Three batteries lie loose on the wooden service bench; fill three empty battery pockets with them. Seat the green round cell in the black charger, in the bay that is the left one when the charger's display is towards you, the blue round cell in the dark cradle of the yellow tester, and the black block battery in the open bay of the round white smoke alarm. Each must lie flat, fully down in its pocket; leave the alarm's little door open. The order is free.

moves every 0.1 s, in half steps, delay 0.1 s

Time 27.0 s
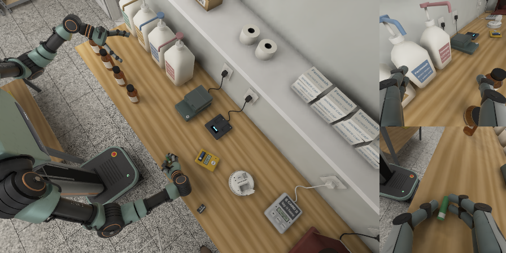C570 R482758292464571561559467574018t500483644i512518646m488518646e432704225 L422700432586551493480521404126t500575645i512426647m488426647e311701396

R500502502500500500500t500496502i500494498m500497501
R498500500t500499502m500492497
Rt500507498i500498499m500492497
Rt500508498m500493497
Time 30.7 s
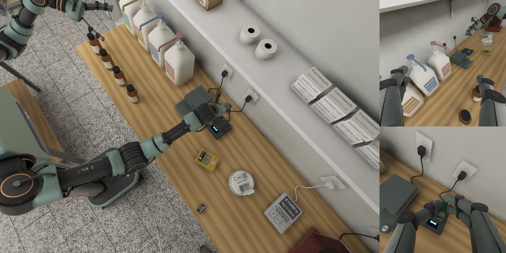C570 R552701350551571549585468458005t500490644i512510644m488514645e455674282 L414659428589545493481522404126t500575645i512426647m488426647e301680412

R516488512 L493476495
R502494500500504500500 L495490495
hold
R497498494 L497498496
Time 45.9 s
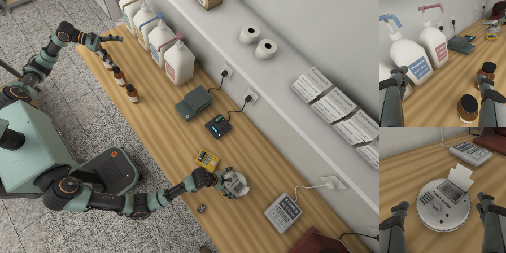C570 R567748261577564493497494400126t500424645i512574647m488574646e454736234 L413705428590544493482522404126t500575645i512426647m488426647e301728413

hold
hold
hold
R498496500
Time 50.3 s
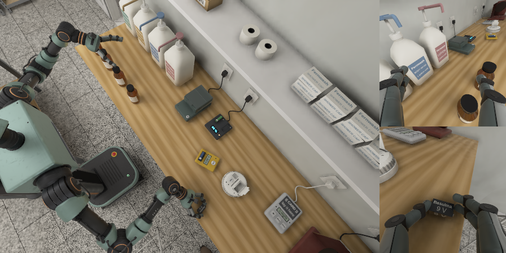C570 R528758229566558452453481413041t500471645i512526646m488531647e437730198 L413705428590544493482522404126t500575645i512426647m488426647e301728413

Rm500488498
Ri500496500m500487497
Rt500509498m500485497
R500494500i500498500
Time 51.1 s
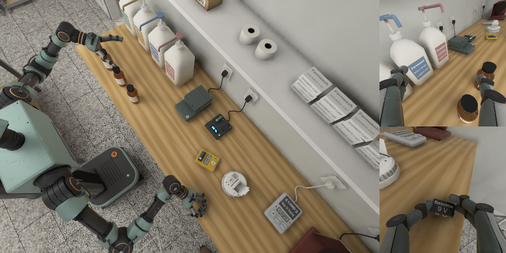C570 R531752231566557452453481414036t500473645i512519645m488531647e440733204 L413705428590544493482522404126t500575645i512426647m488426647e301728413

R571448549500504498500
R578458552498504498500
R582466553498504498500
R584472553500506498500
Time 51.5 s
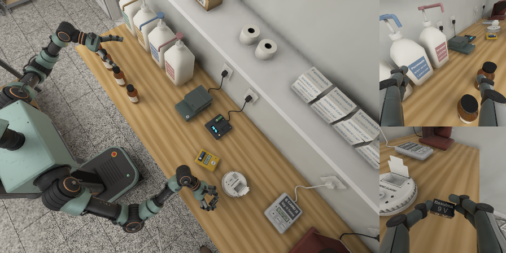C570 R544743239564558450451481415036t500473645i512519645m488531647e447740225 L413705428590544493482522404126t500575645i512426647m488426647e301728413

R585482551
R587488548500504498500
R575498538
R559504529500502498500
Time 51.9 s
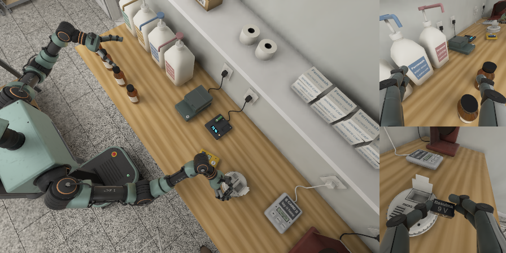C570 R563739250562558448448481417036t500473645i512519645m488531647e457733251 L413705428590544493482522404126t500575645i512426647m488426647e301728413

R550508520500502498500
R547512515500502498500
R539520506
R529524501
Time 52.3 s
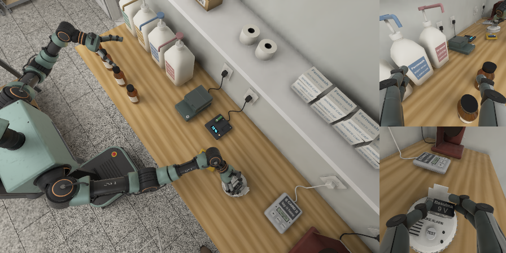C570 R575741256561558446446481418036t500473645i512519645m488531647e463719264 L413705428590544493482522404126t500575645i512426647m488426647e301728413

R514516498
hold
hold
hold
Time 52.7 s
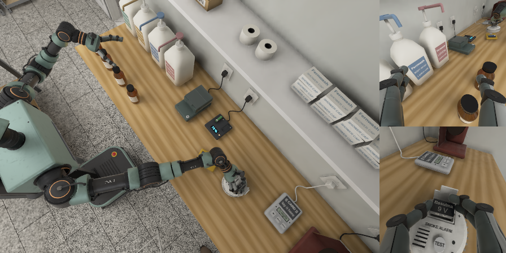C570 R579744256562557446446481418036t500473645i512519645m488531647e466709267 L413705428590544493482522404126t500575645i512426647m488426647e301728413

hold
hold
R493498495
hold
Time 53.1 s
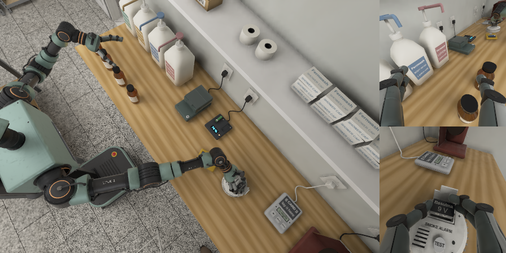C570 R579744256562557446446481418036t500473645i512519645m488531647e466709267 L413705428590544493482522404126t500575645i512426647m488426647e301728413

hold
hold
Rt500505501i500497501m500493500
Rt500504502i500496500m500494500
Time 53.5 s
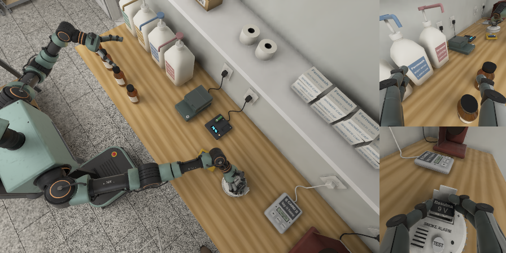C570 R579744256562557446446481418036t500473645i512519645m488531647e465711266 L413705428590544493482522404126t500575645i512426647m488426647e301728413

Ri500495500
Ri500494499
Ri500494499
Rt500504500i500494499
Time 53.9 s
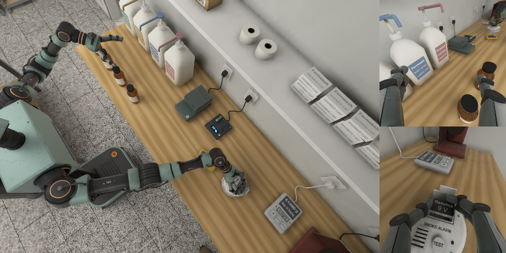C570 R579744256562557446446481418034t500472648i512514645m488532648e465711266 L413705428590544493482522404126t500575645i512426647m488426647e301728413

R496498499i500494499
hold
hold
hold
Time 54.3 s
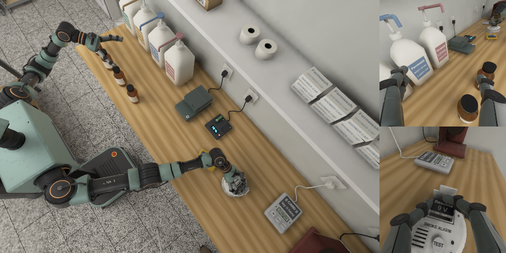C570 R579744256562557446446481418031t500472648i512507644m488532648e465711266 L413705428590544493482522404126t500575645i512426647m488426647e301728413

hold
hold
hold
R496496499
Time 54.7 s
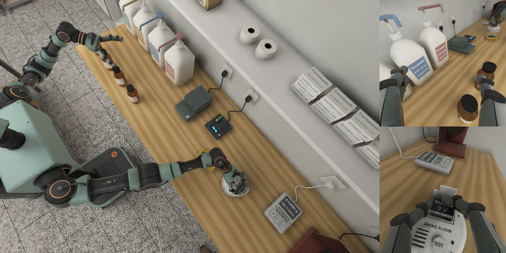C570 R579744256562557446446481418031t500472648i512507644m488532648e465711266 L413705428590544493482522404126t500575645i512426647m488426647e301728413

hold
hold
hold
R495498497
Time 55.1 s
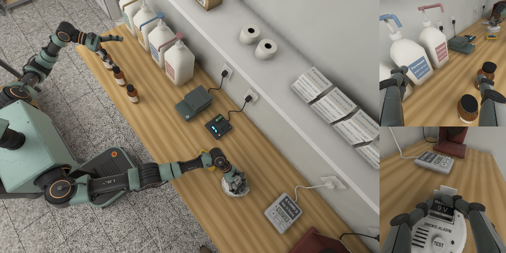C570 R579744256562557446446481418031t500472648i512507644m488532648e465711266 L413705428590544493482522404126t500575645i512426647m488426647e301728413

R495502497
R495504497
R497506496500498500500
R497506496
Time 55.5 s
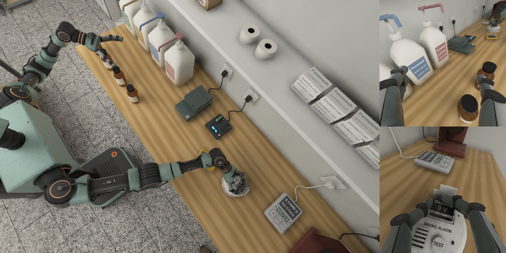C570 R579745256562557446446481418031t500472648i512507644m488532648e465711266 L413705428590544493482522404126t500575645i512426647m488426647e301728413

R495506497
R496508499
R496508499
R496508499
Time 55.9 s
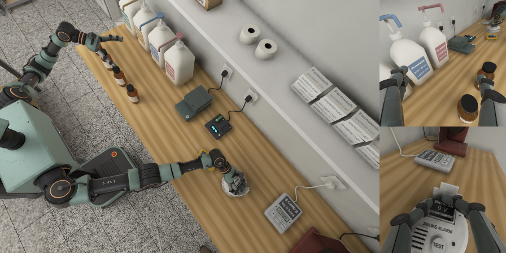C570 R579747256562557447447481418031t500472648i512507644m488532648e465711266 L413705428590544493482522404126t500575645i512426647m488426647e301728413

R496508499
R496506499
Ri500494498
R496498499
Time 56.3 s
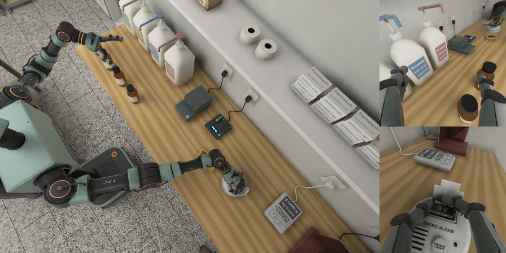C570 R579749256562557447447481417030t500472648i512507644m488532648e465710267 L413705428590544493482522404126t500575645i512426647m488426647e301728413

Rt500504500
hold
Rm500493500
hold
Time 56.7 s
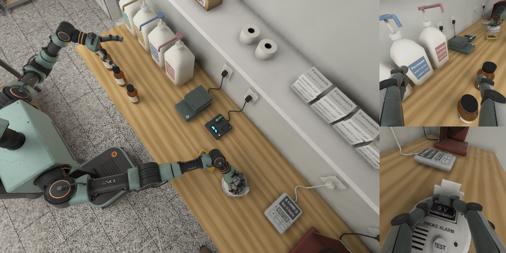C570 R579749256562557447447481417027t500473649i512501642m488533648e465710267 L413705428590544493482522404126t500575645i512426647m488426647e301728413

Rt500504501
Rt500496500m500504500
Rt500495499m500506500
Rt500496499
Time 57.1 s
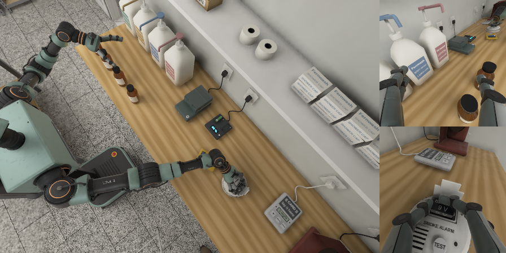C570 R579749256562557447447481417029t500472649i512501642m488534649e465710267 L413705428590544493482522404126t500575645i512426647m488426647e301728413

R495500497t500496498
Rt500495499m500500499
Rt500494499m500499500
Rt500490500m500498500
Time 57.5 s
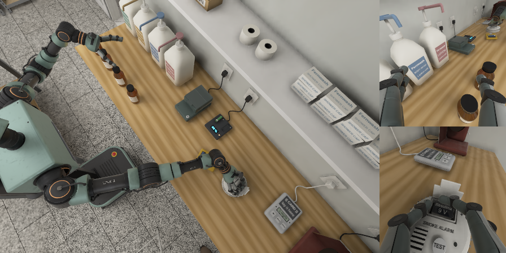C570 R579749256562557447447481418034t500469647i512501642m488538649e465711267 L413705428590544493482522404126t500575645i512426647m488426647e301728413

Rt500488501
Rt500488501
Rt500488500
Rt500488500
